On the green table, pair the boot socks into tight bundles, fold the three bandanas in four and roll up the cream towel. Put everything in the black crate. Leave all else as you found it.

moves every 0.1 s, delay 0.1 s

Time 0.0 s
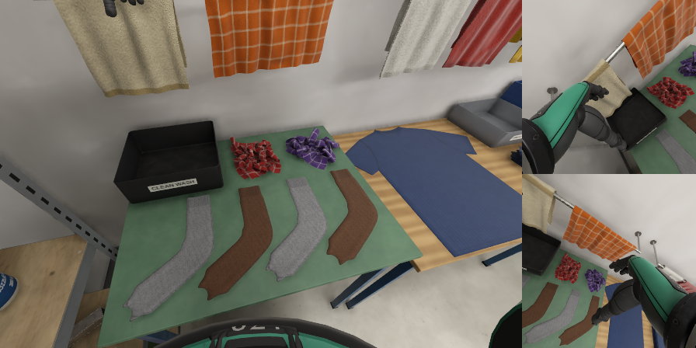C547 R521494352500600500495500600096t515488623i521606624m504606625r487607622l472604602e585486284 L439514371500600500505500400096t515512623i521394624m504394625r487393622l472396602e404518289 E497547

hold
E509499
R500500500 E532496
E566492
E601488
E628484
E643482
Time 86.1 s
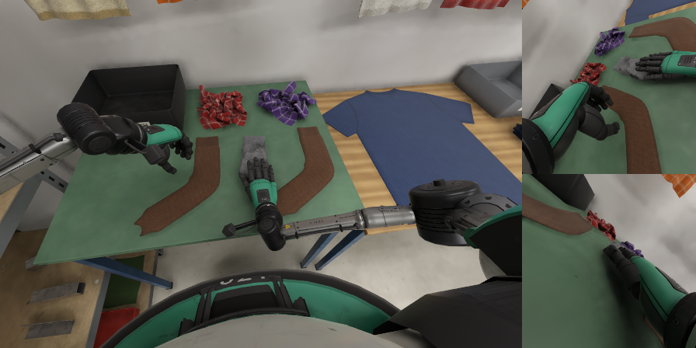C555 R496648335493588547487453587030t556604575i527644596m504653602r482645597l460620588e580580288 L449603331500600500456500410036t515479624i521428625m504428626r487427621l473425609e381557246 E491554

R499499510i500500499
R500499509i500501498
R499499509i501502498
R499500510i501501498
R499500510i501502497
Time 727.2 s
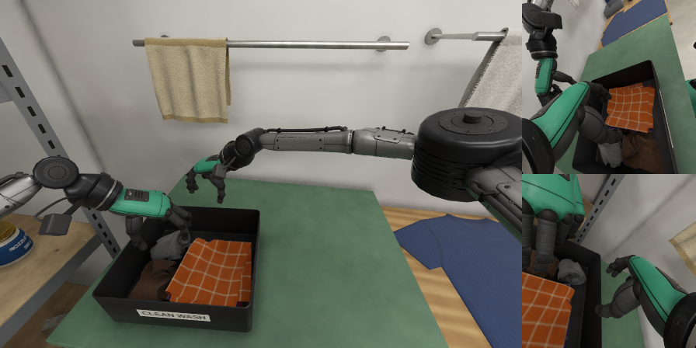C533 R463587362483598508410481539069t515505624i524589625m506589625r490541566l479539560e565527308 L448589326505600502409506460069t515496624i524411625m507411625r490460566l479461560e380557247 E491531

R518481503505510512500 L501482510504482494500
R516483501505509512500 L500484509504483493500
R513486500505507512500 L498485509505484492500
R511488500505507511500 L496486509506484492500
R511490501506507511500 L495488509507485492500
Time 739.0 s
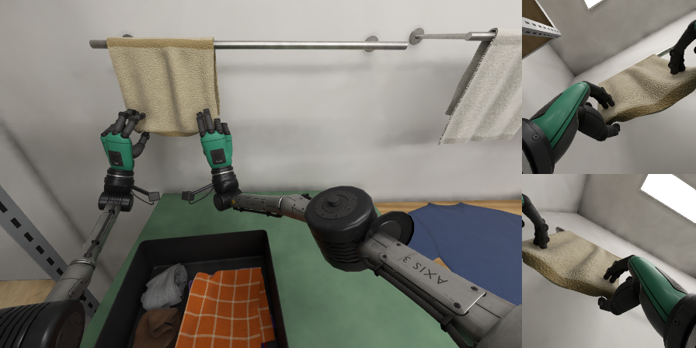C533 R461548389472464589502407463037t515519624i524570625m506571625r490541566l479539560e531556303 L419548388519463591498593538036t515481624i524432625m506429625r490460566l479461560e425580275 E491531

R500503501t500504500i500495500m500495500 L500502500t500495500i500505500m500505500
R499503500t500504500i500495500m500495500 L500503500t500495500i500505500m500505500
R500503500t500505500i500495500m500495500 L500503501t500495500i500505500m500505500
R500503500t500505500i500495500m500495500 L500503501t500495500i500505500m500505500
R500503501t500505500i500494500m500495500 L500503501501500500500t500495500i500505500m500505500
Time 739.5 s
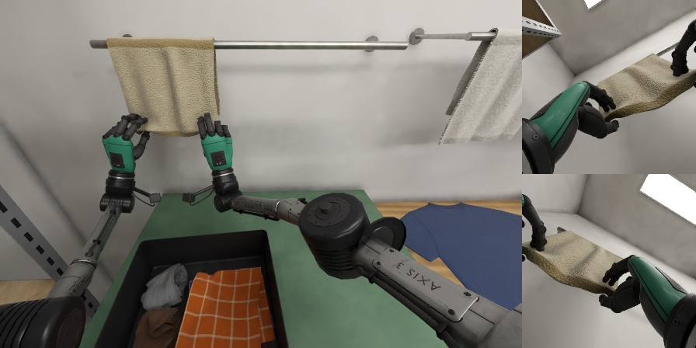C533 R461550390472463589502407462023t515525624i524563626m506564625r490541566l479539560e528558302 L419550389519463591498593538021t515474624i524440625m506436625r490460566l479461560e426579276 E491531

R500503501t500505500i500494500m500495500 L500503500t500495500i500505500m500505500
R500503500t500505500i500494500m500495500 L500502501t500495500i500506500m500505500
R500503500501500500500t500505500i500494500m500495500 L500503500t500495500i500506500m500505500
R500503501t500505500i500494500m500494500 L500503501t500495500i499506500m500506500
R499503501t500505500i500494500m500494500 L500503501t500494500i499506499m500506500
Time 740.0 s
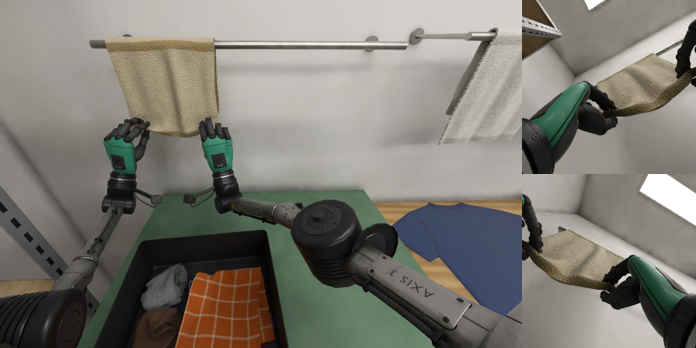C533 R461551390472462588502408461008t515533625i524554626m506556626r490541566l479539560e526560300 L419551389519462591498592539007t515467625i524447626m507444626r490460566l479461560e426578277 E491531

R500502500t500506500i499493499m500494500 L500502501t500494500i499506499m500506500
R501502500t500506499m500494499 L500503500t500492499m500507499
R502504500t500508499m500494499 L500503500501500501500t500494499m500503499
R499507500499500499500t500508498m500496498 L500503501t501488497i498506498m499505497r500500499l500500499
R500504500t501513496i498494498m499494496r500500498l500500498 L500502501t501483495i497509497m499507496r500500497l500500497
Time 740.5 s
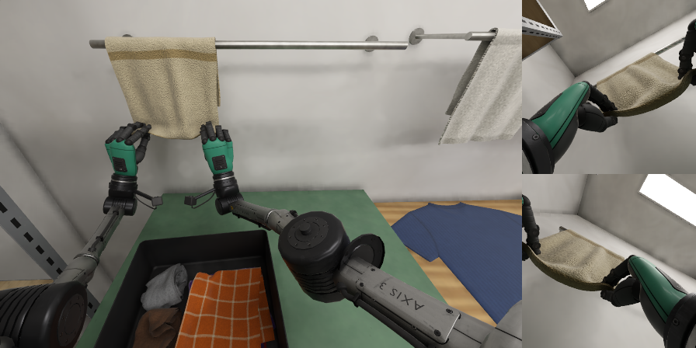C533 R461553390472463588502408461001t515534626i524550625m507551627r490541566l479539560e521563296 L419553389520462590498592539002t515466626i525449626m507448627r490460566l479461560e426576278 E491531

R500498500500500500500t502518494i497491497m499491495r500500497l501500497e495501498 L500501501t501481494m499508496
R502496500501500501500e494500496 Li497510496m499508496r500500497l501500497
R500498499r500500497l501501497e495500497 Lr500500497l501499498
Rr500500497e499499500 Ll501499498
Rl500500498 Lr500500497l500500498
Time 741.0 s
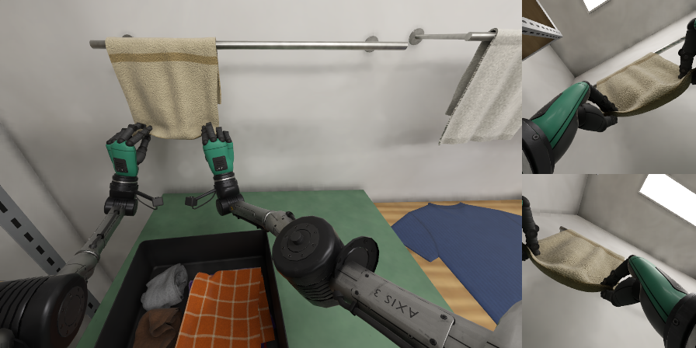C533 R461553391472463588502408461000t515535625i524549625m507551626r490541562l479540556e519564295 L419553390520462590498592539001t515465626i525450626m507449626r490460562l479460555e426573280 E491531

Rr500500497l500500498 Ll500500498
Rl500500498 Lr500499497l500500498
Rr500501497l500501498 Ll500499498
Rl500501498 Lr500499498l500499498
Lr499499498
Rr499501499l500501499 Ll500499499
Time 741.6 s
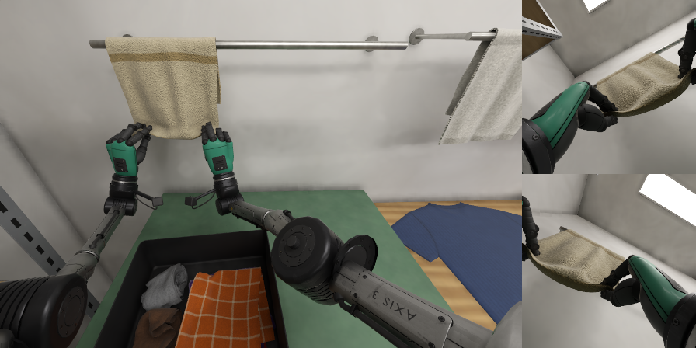C533 R461553391472463588502408461000t515535625i524549625m507551626r490541557l478540552e519563295 L419553390520462590498592539001t515465626i525450626m507449626r490459558l479459552e426573280 E491531

Rl500501499 Lr500499499
Rr500501499 Lr500498499
Rr500501499
Re504497504 L500499499
R499500498499500500500 L500498495499500500500
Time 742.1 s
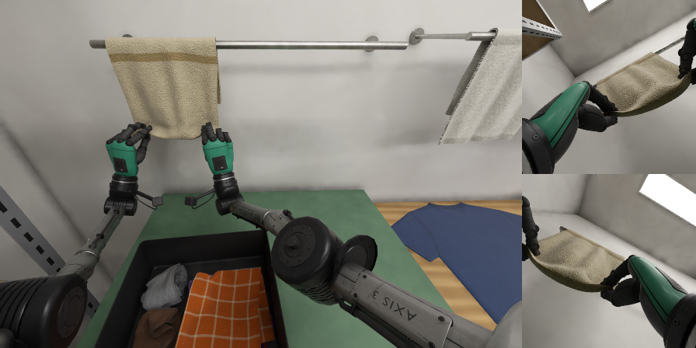C533 R461553391472463588502408461000t515535625i524549625m507551626r490543556l478542551e519563295 L419553390520462590498592539001t515465626i525450626m507449626r490457556l478458551e426573280 E491531

R500498493498500500500 L500497490497500499500
R501495487496500500500e537469526 L501495484496500499500
R502492482495500500500e538473521 L502492480495501500500
R502489478494500500500e538477516 L502490477494501500500
R501488477493499500500e535483513 L502488475493500499500
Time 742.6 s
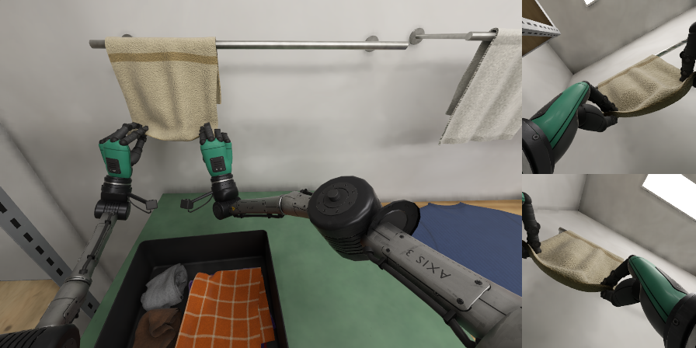C533 R461552385472468591502405467000t515535625i524548625m507551626r490543556l478542551e532553304 L419551383520468593498594533001t515465626i525450626m507449626r490457556l478458551e425586269 E491531

R501486477493499500500e533486509 L502487475492500499500
R501485478493499499500 L502485477492500500500
R501483479492500499500 L502483478492500500500
R501484480491500500500 L502483479491500499500
R502482481490500500500 L502481479491500499500
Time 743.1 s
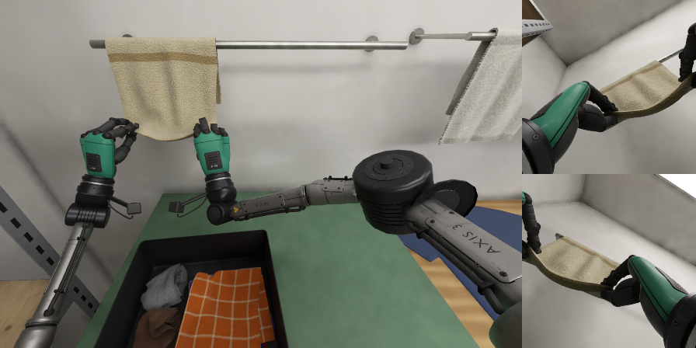C533 R462545374472481594501402481000t515534625i524548625m507551626r490543556l478542551e548544309 L420545372520482596499598518001t515466626i525451625m507449626r490457556l478458551e420597253 E491531

R502481482490500500500 L502480481491501499500
R501481484491500500500 L502481484491500500500
R501484487492500500500t502519494 L502484487492500500500
R501488491494499499500 L501487491494500500500
R501491494496500500500 L501491494496500500500
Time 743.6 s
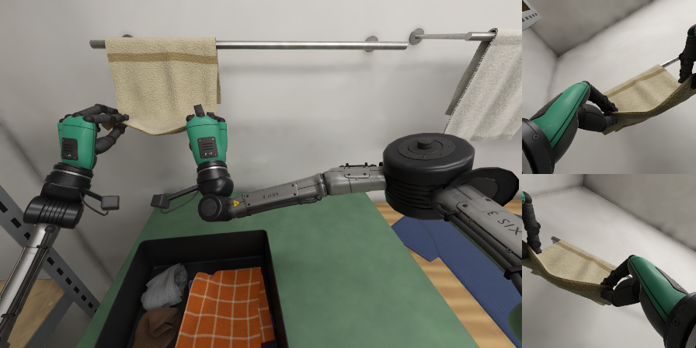C533 R463537366472497596501400497000t515534626i524548625m507550626r490543556l478542551e556537310 L421537364520497598500600503001t515466626i525451625m507449626r490457556l478458551e411597243 E491531

R500495497498500500500 L501496497498500500500m499508496
hold
hold
L500499500
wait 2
L500499500
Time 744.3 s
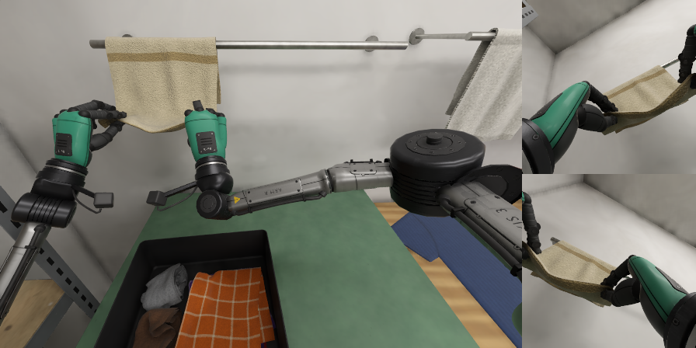C533 R463535365471499596500400499000t515534626i524548625m507550626r490543556l478542551e558536310 L421535363520500598500600500001t515466626i525451625m507449626r490457556l478458551e408596241 E491531

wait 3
B496499499
B484498497
B467497494
L503496493500500500500 B453496492
L503493489 B445494491
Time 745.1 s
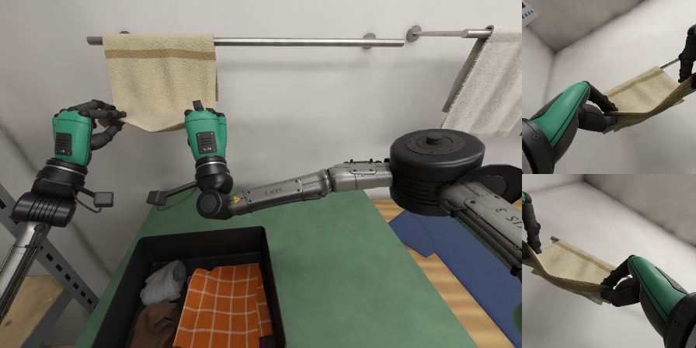C534 R463536365471500596500400500000t515534626i524548625m507550626r490543556l478542551e559536307 L421536363520501598500600499001t515466626i525451625m507449626r490457556l478458551e408595238 E491532

B443494491
B447494491
B458496492
B473497495
hold
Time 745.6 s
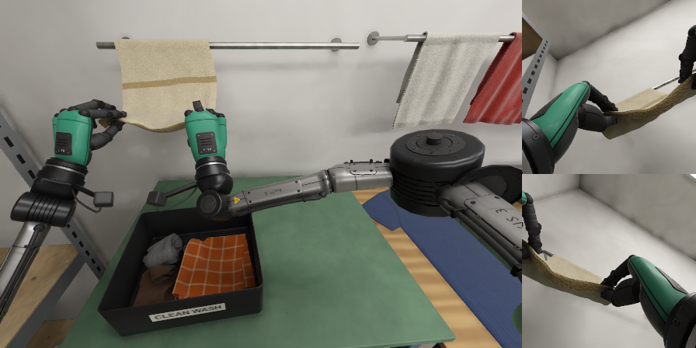C533 R463535365471499596500400499000t515534626i524548625m507550626r490543556l478542551e558536312 L421534363520500598500600500001t515466626i525451625m507449626r490457556l478458551e407595243 E491531

hold
hold
hold
hold
hold
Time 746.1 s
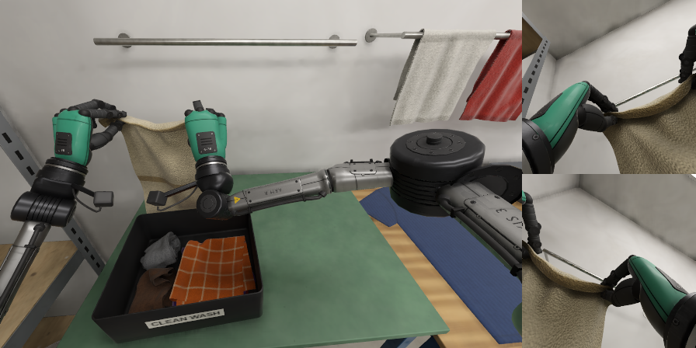C533 R463536365471500596500400500000t515534626i524548625m507550626r490543556l478542551e558536309 L421535363520501598501600499001t515466626i525451625m507449626r490457556l478458551e408595240 E491531

hold
hold
hold
hold
hold
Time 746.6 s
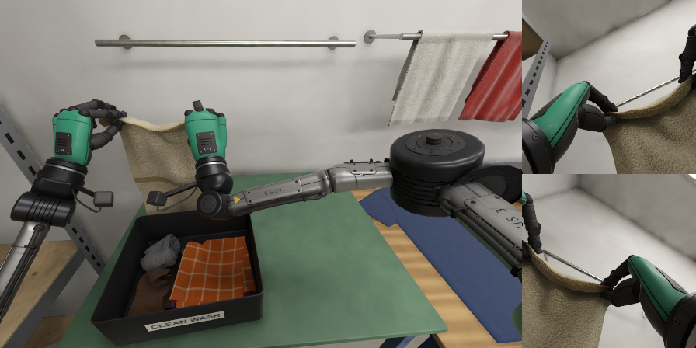C533 R463535365471499596500400499000t515534626i524548625m507550626r490543556l478542551e558536310 L421535363520500598500600500001t515466626i525451625m507449626r490457556l478458551e407595241 E491531

hold
hold
hold
hold
hold
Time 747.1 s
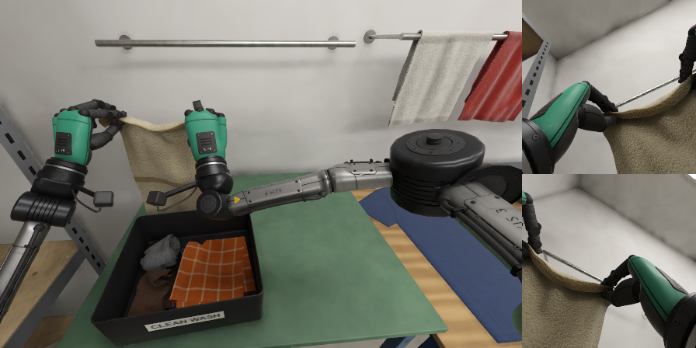C533 R463535365471499596500400499000t515534626i524548625m507550626r490543556l478542551e558536310 L421535363520500598500600500001t515466626i525451625m507449626r490457556l478458551e407595241 E491531

hold
hold
hold
hold
hold
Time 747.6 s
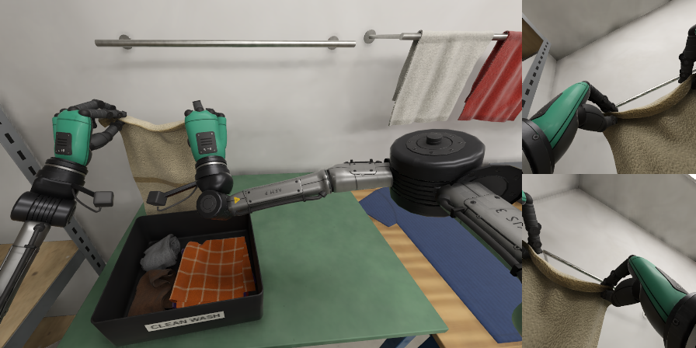C533 R463535365471499596500400499000t515534626i524548625m507550626r490543556l478542551e558536310 L421535363520500598500600500001t515466626i525451625m507449626r490457556l478458551e407595241 E491531

hold
hold
hold
hold
hold
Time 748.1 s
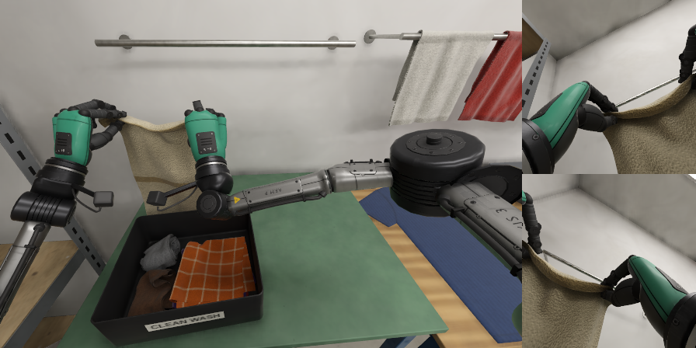C533 R463535365471499596500400499000t515534626i524548625m507550626r490543556l478542551e558536310 L421535363520500598500600500001t515466626i525451625m507449626r490457556l478458551e407595241 E491531

hold
hold
hold
hold
hold
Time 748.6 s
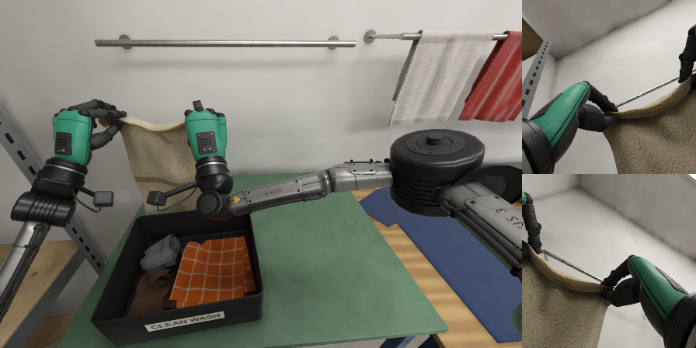C533 R463535365471499596500400499000t515534626i524548625m507550626r490543556l478542551e558536310 L421535363520500598500600500001t515466626i525451625m507449626r490457556l478458551e407595241 E491531

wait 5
R504499504499500500500 L503499503
R508497508498499500500 L507498507499499500500
R514495514497498500500 L513496512497498500500
R518495517497498500500 L517495514496498500500
R523494519496498500500 L520495516496499500500
R525494518495498499500e523491496 L521495516496498500500
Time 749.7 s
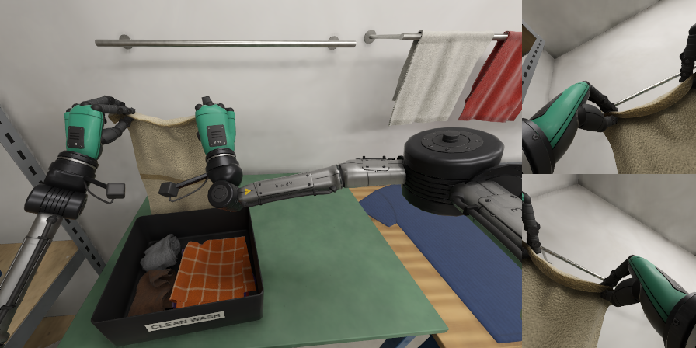C533 R467534370470503595500400503000t515534626i524548625m507550626r490543556l478542551e564535309 L425534367518503598501600496001t515466626i525451625m507449626r490457556l478458551e409595246 E491531

R527494517494498499500e527489494 L523495515495498500500
R528496515494499499500e527492493 L525496513494498500500
R529496513493499500500e527494492 L527496511493498500500
R530496511493499500500e528491490 L528497510493499500500
R531496510492499500500 L529497509493499499500
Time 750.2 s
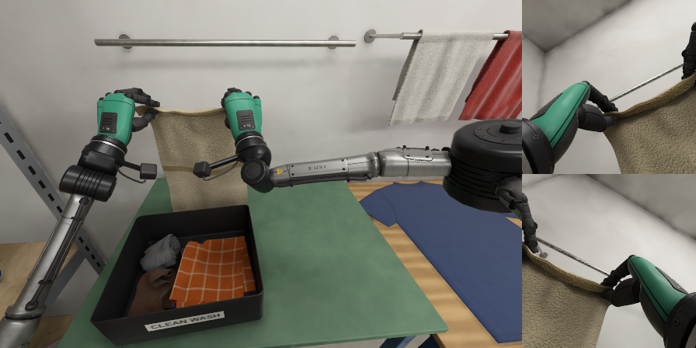C533 R480532378467513594499401513000t515534626i524548625m507550626r490543556l478542551e577531306 L437532375515512598501599487001t515466626i525451625m507449626r490457556l478458551e414593254 E491531

R531497509492499499500 L529496508493499499500
R531498508492499499500 L530497507492500499500
R531497507492500499500e526493486 L530497507491500500500e504496510
R531497506491500500500e525492484 L530498506491500499500
R531497505491500499500e524493483 L531497505491500499500
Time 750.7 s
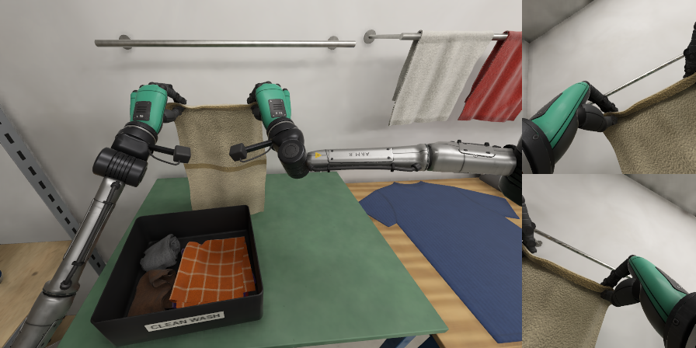C533 R496532383466526591497404526000t514534626i524548625m507550626r490543556l478542551e590528300 L452532379514525596502597474001t515466626i525451625m507449626r490457556l478458551e420591262 E491531

R532497504491501499500e524493482 L532497503491501499500
R531498502491501499500 L531498502490501499500e507490517
R528497500491501499500 L528498501491501499500e502487516
R524497499492501499500 L524497501492500499500e503487514
R518499499494501500500 L518499500494500500500e503490510
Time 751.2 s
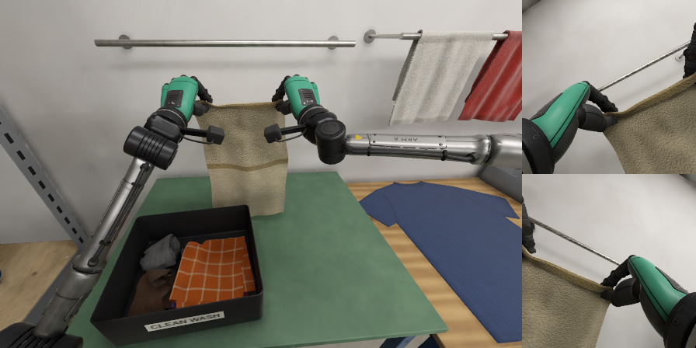C533 R511531385467540586496409541000t514534626i524547625m507550626r490543556l478542551e602525291 L467531381516540590504591459001t515466626i525451625m507449626r490457556l478458551e425586270 E491531

R513499499496500500500 L513498499496501500500e501492507
L507499499e498495503
Le498498501
R500499500
L499500500
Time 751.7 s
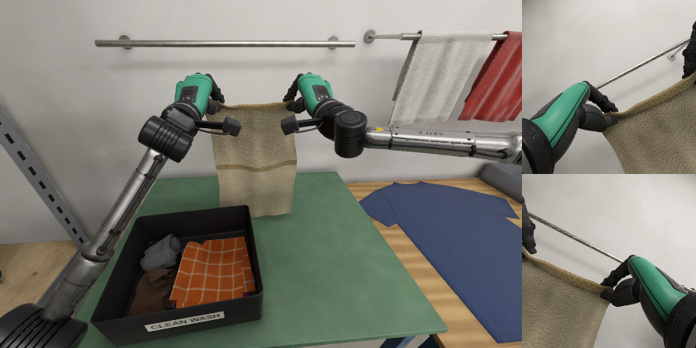C533 R517531385468545583496412547000t514534626i524547625m507550626r490543556l478542551e606524288 L474531381517545588504588453001t515466626i525451625m507449626r490457556l478458551e425583273 E491531

hold
hold
hold
R501500499 L500500499
hold
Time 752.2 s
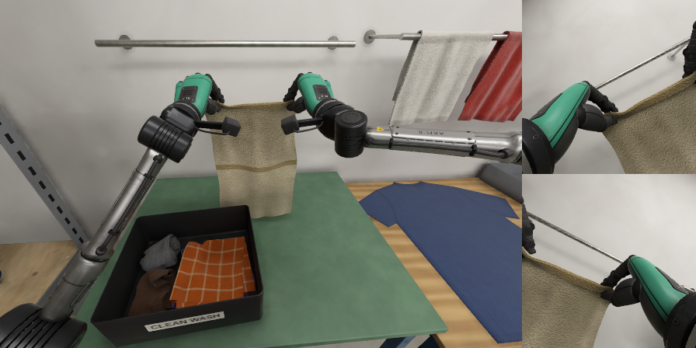C533 R517531385468545583496412546000t514534626i524547625m507550626r490543556l478542551e606524287 L473531381517545588504588453001t515466626i525451625m507449626r490457556l478458551e425583273 E491531

hold
R500499500
hold
hold
B499499500
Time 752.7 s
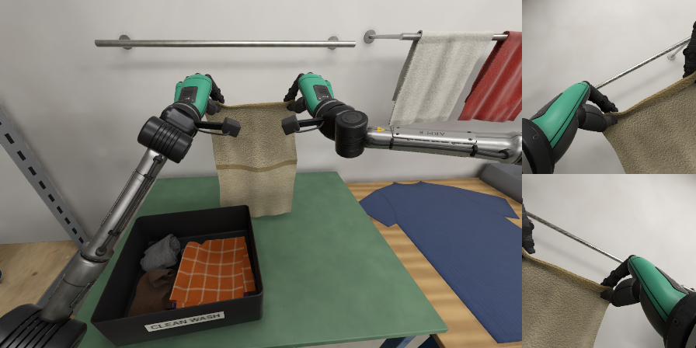C533 R517531385468545583496412547000t514534626i524547625m507550626r490543556l478542551e606524287 L474531381517545588504588453001t515466626i525451625m507449626r490457556l478458551e425583273 E491531

B498493498
B495483495
L503499499 B492473492
B488465490
B487459488
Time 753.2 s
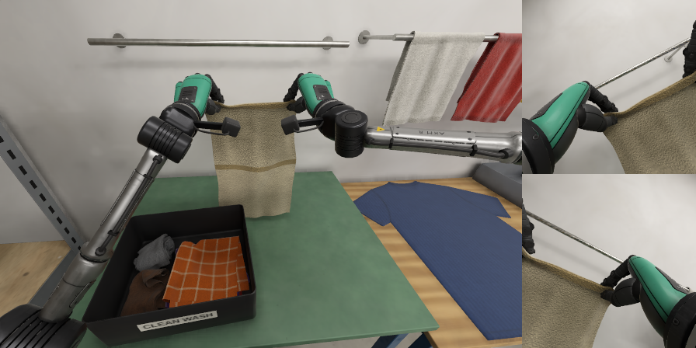C533 R517531385468545583495412547000t514534626i524547625m507550626r490543556l478542551e608524287 L474531381517545587504588453001t515466626i525451625m507449626r490457556l478458551e427583273 E491531

B486456487
B486457487
B487461489
B490468491
B493476493
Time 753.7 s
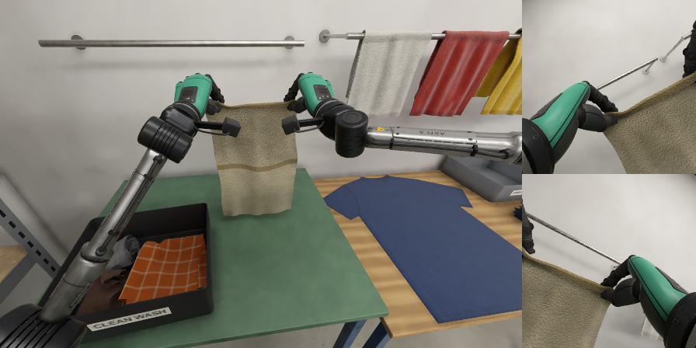C533 R517531385468545583496412546000t514534626i524547625m507550626r490543556l478542551e605524287 L473531381517545588503588453001t515466626i525451625m507449626r490457556l478458551e424583273 E491531

B496487496
hold
hold
L495500500500500499500
hold
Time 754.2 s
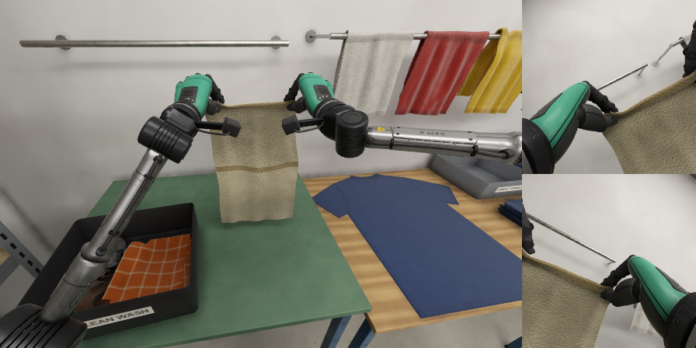C533 R518531385468545583496412546000t514534626i524547625m507550626r490543556l478542551e606524287 L473531381517545588504588453001t515466626i525451625m507449626r490457556l478458551e425583273 E491531

hold
hold
L500500500
hold
hold
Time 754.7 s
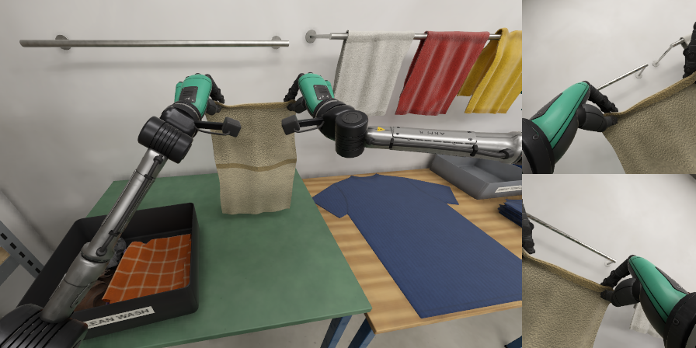C533 R517531385468545583496412546000t514534626i524547625m507550626r490543556l478542551e606524287 L474531381517545588504588454001t515466626i525451625m507449626r490457556l478458551e425583273 E491531

hold
hold
hold
hold
hold
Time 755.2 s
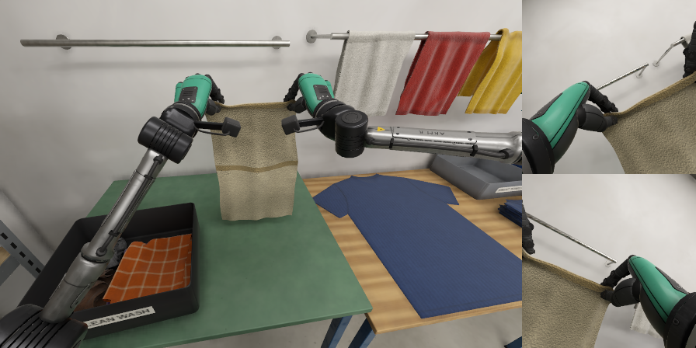C533 R517531385468545583496412546000t514534626i524547625m507550626r490543556l478542551e606524287 L473531381517545588504588454001t515466626i525451625m507449626r490457556l478458551e425583273 E491531

hold
hold
hold
hold
hold
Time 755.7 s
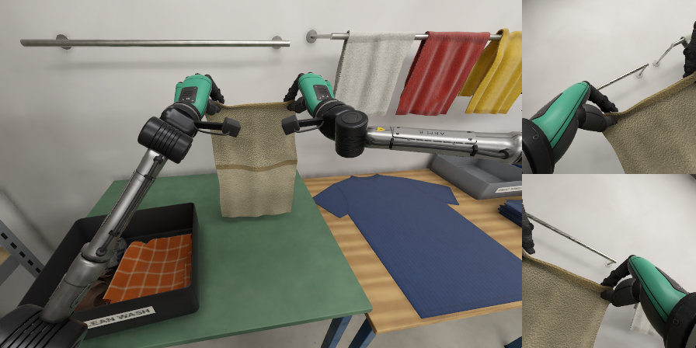C533 R517531385468545583496412546000t514534626i524547625m507550626r490543556l478542551e606524287 L473531381517545588504588454001t515466626i525451625m507449626r490457556l478458551e425583273 E491531

hold
hold
hold
hold
hold
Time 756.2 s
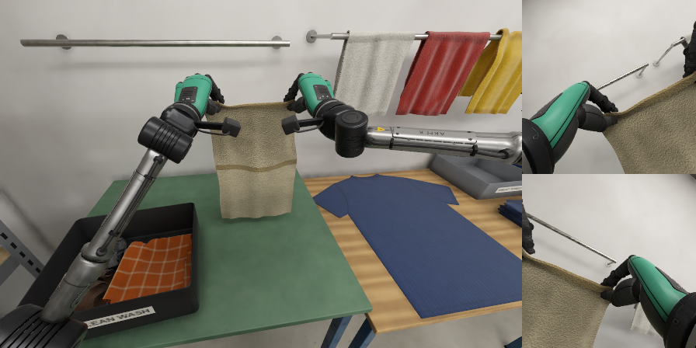C533 R517531385468545583496412546000t514534626i524547625m507550626r490543556l478542551e606524287 L473531381517545588504588454001t515466626i525451625m507449626r490457556l478458551e425583273 E491531

hold
hold
hold
hold
hold
